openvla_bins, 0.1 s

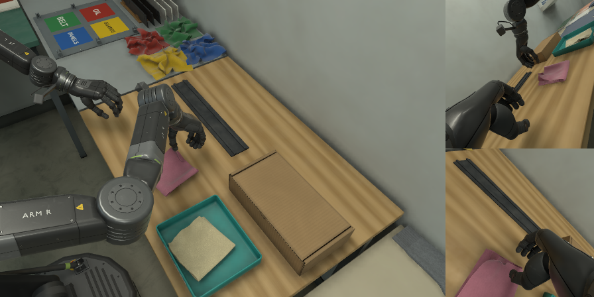R -118 -14 1004, -16 74 66, 75 -34 57, 36, tips 15 22 124, 21 72 125, 4 72 125, -12 73 122, -27 75 109. L -354 -109 1079, 41 63 66, -90 19 38, 28, tips 15 -25 124, 21 -68 126, 4 -69 125, -13 -69 122, -28 -71 109. Base. Camera 841, 0 -65 -76

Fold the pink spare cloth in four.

124 134 129 133 132 123 107 128 127 128 128 128 128 128 128 128 128 128 128 128 128 128 128 128 128 128 128 128 76 128 128 128 128 128 128 128 128 128 128 128 128 128 128 128 128 128 128
